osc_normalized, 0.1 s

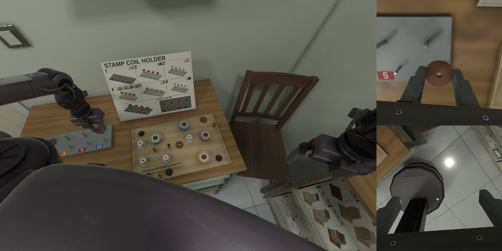R 372 -241 293, 0 0 -100, 0 -100 0, 110. L 309 549 98, 0 -1 -100, 50 -86 0, 37. Base. Head 22 58. Camera 118 28 727, 49 20 -85, 38 -93 0

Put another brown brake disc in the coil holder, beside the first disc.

[0.000, 0.000, 0.000, 0.000, 0.000, 0.000, -1.00, -0.064, 0.135, 0.000, -0.002, -0.007, 0.017, 0.99, 0.000, 0.000, 0.000, 0.000, 0.000]
